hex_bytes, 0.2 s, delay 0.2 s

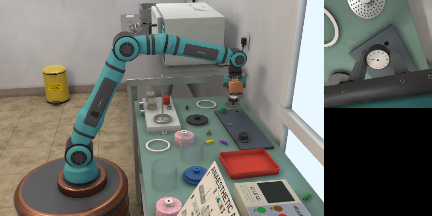R 363 767 1800, 0 100 0, 98 0 -19, 46. Base. Camera 849, 0 41 91, 100 1 0

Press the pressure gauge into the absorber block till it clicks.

84C5BA7A1800800800A68800800800
